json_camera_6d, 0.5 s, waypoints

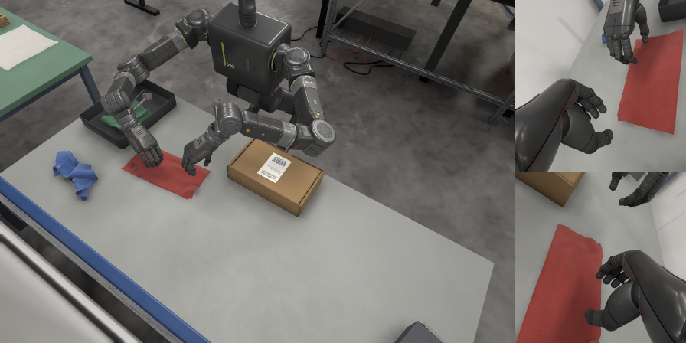R -372 -55 1220, -2 60 80, 72 56 -40, 50, tips 15 14 124, 21 80 125, 4 79 125, -12 80 122, -27 82 109. L -189 -23 1118, -3 60 80, 96 -20 19, 27, tips 15 -26 124, 21 -68 125, 4 -68 125, -13 -68 122, -28 -70 109. Base. Camera 1883, 3 -59 -80
{"right": {"position": [-0.372, -0.055, 1.220], "rotation": [0.690, -0.567, 0.450, 0.723, 0.560, -0.404], "gripper": 0.050, "thumb": [0.015, 0.014, 0.124], "index": [0.021, 0.080, 0.125], "middle": [0.004, 0.079, 0.125], "ring": [-0.012, 0.080, 0.122], "little": [-0.027, 0.082, 0.109]}, "left": {"position": [-0.189, -0.023, 1.118], "rotation": [-0.275, -0.776, 0.568, 0.961, -0.204, 0.187], "gripper": 0.027, "thumb": [0.015, -0.026, 0.124], "index": [0.021, -0.068, 0.125], "middle": [0.004, -0.068, 0.125], "ring": [-0.013, -0.068, 0.122], "little": [-0.028, -0.070, 0.109]}, "base": [0.000, 0.000, 0.000]}

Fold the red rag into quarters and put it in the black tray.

{"right": {"position": [-0.344, -0.030, 1.244], "rotation": [0.414, -0.724, 0.552, 0.910, 0.341, -0.234], "gripper": 0.050, "thumb": [0.015, 0.014, 0.124], "index": [0.021, 0.080, 0.125], "middle": [0.004, 0.079, 0.125], "ring": [-0.012, 0.080, 0.122], "little": [-0.027, 0.082, 0.109]}, "left": {"position": [-0.189, -0.023, 1.118], "rotation": [-0.275, -0.776, 0.568, 0.961, -0.204, 0.187], "gripper": 0.027, "thumb": [0.015, -0.026, 0.124], "index": [0.021, -0.067, 0.125], "middle": [0.004, -0.068, 0.125], "ring": [-0.013, -0.068, 0.121], "little": [-0.027, -0.069, 0.109]}, "base": [0.000, 0.000, 0.000]}
